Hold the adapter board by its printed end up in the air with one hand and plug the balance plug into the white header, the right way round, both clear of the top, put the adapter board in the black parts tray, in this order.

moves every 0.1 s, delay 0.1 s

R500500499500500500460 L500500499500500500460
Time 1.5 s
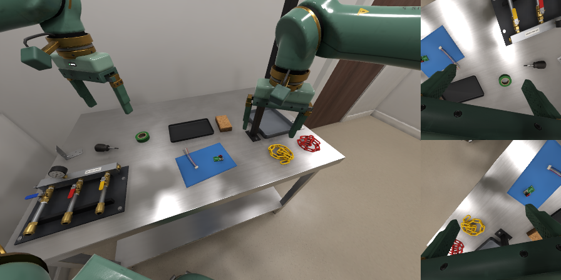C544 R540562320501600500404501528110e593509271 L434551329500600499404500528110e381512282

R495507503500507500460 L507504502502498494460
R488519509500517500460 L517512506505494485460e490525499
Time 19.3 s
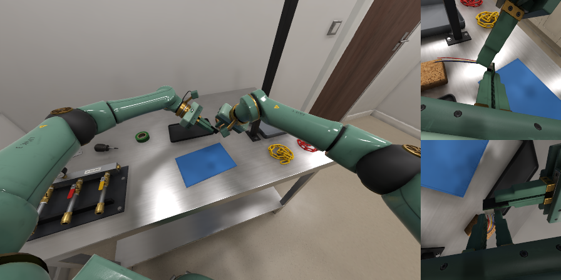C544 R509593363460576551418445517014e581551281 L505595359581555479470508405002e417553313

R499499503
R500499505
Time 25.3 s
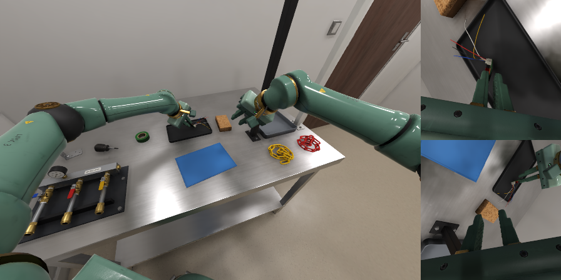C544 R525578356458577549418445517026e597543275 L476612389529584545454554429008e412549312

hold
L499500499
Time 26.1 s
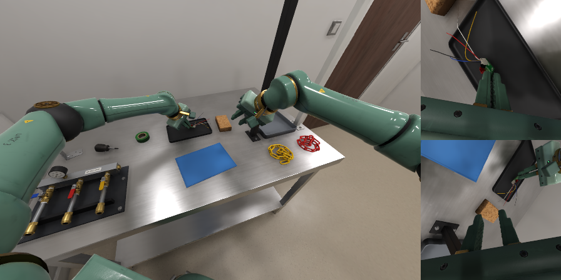C544 R525579356458577549418445517026e597543275 L474614387527587542453550427004e412549312

L498509497497500502508
L498508498498500502500
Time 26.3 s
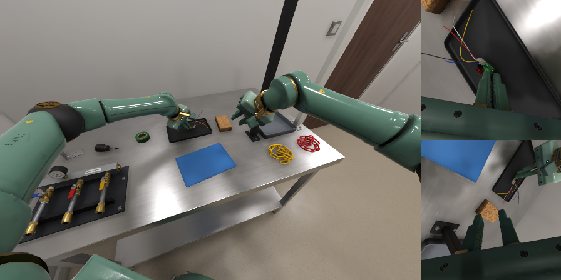C544 R525579356458577549418445517026e597543276 L474616386526588540452548426004e412549312

hold
L500499499499500500497
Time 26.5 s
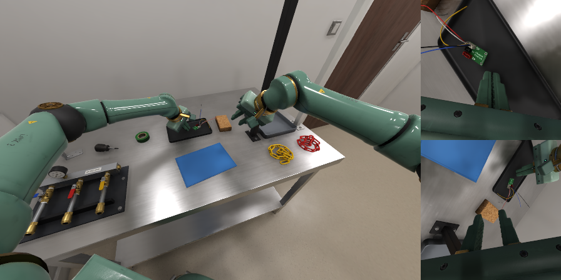C544 R525579356458577549418445517026e597543275 L473617386525589539452546426002e413550312

hold
hold
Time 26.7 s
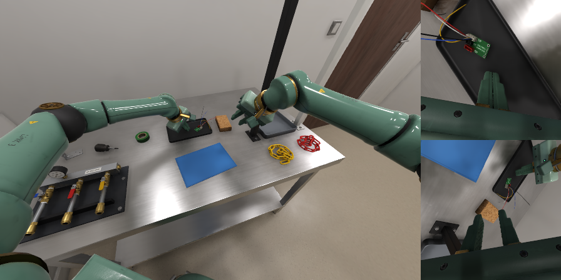C544 R525579356458577549418445517026e597543275 L473618386525589538452545425000e413550312

hold
hold
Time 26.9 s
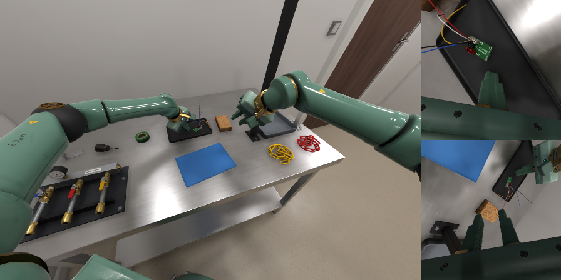C544 R525579356458577549418445517026e597543275 L473617386525589538452545425000e413550312

hold
hold
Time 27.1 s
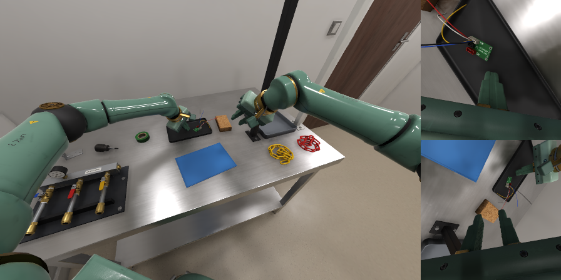C544 R525579356458577549418445517026e597543275 L473617386525589538452545425000e413550312

hold
hold
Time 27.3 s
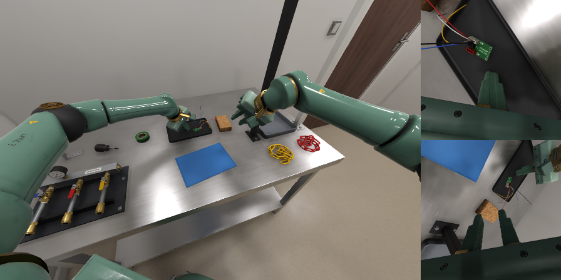C544 R525579356458577549418445517026e597543275 L473617386525589538452545425000e413550312

hold
L500499499500500500514
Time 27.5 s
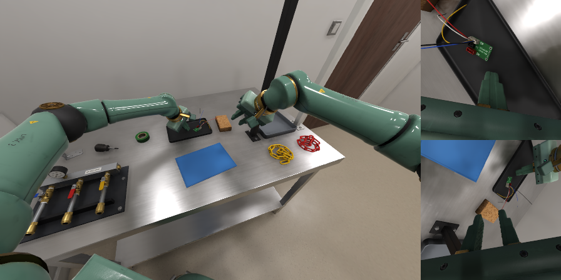C544 R525579356458577549418445517026e597543275 L473617386525589538452545425000e413550312

L499498499
L498498496
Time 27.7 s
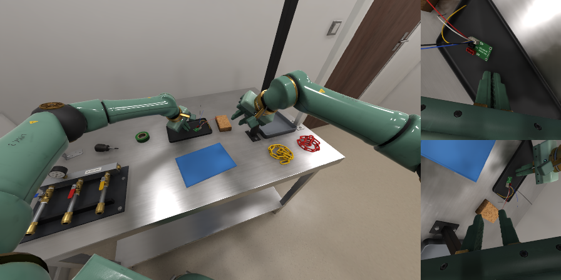C544 R525579356458577549418445517026e597543275 L473617386525589538452545425014e413549312

L495497492
L489487483
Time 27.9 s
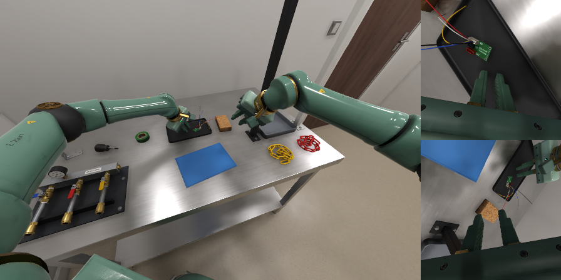C544 R525579356458577549418445517026e597543275 L472617384525589538452545425014e411549311

L484476475
L481470471
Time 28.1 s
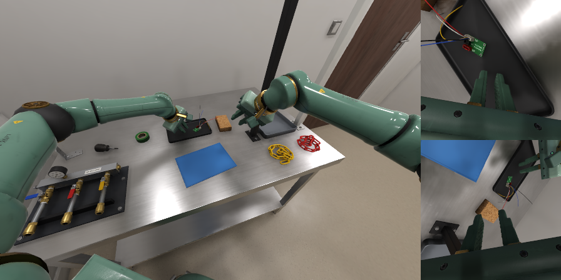C544 R525579356458577549418445517026e597543275 L469612379524589538452546425014e404546308

L482470472
L489481482
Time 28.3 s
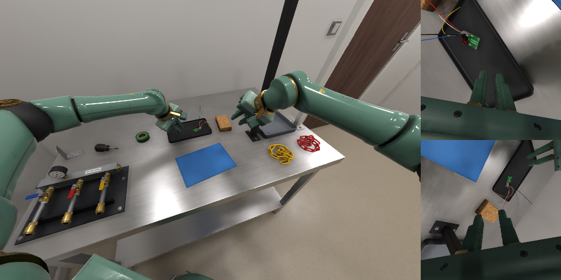C544 R525579356458577549418445517026e597543275 L464605373524589539452546425014e397543304

hold
hold
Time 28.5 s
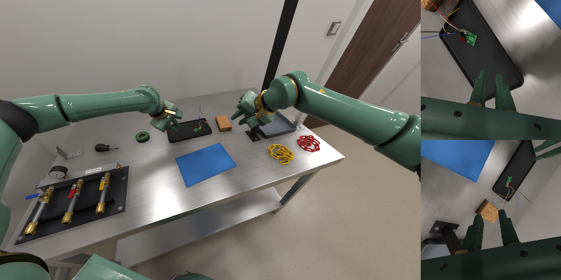C544 R525579356458577549418445517026e597543275 L463603371524589538452546425014e396542303

hold
hold
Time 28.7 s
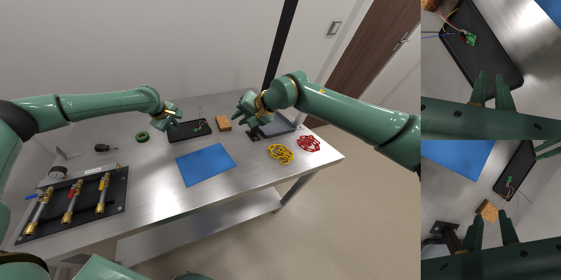C544 R525579356458577549418445517026e597543275 L464604371524589538452545425014e396542303

hold
L500499499
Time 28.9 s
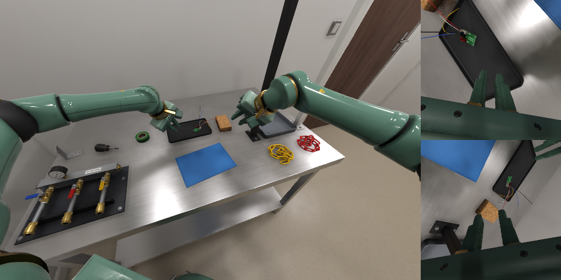C544 R525579356458577549418445517026e597543275 L464604371524589538451545425014e396542303

hold
hold
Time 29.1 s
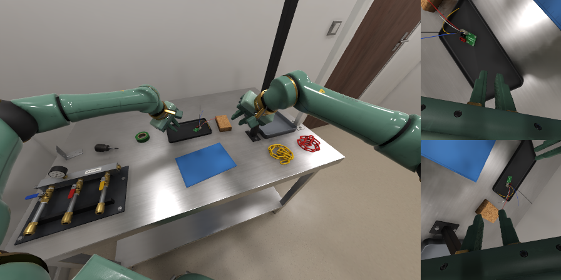C544 R525579356458577549418445517026e597543275 L464603371524589538451545425014e396542303

hold
hold
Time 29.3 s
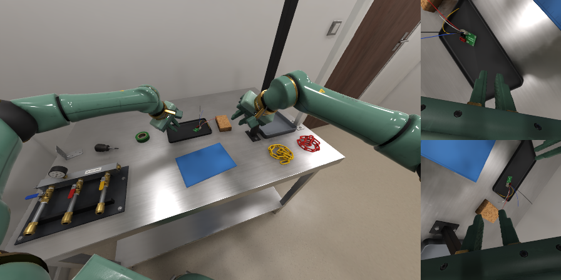C544 R525579356458577549418445517026e597543275 L464603371524589538451545425014e396542303

done
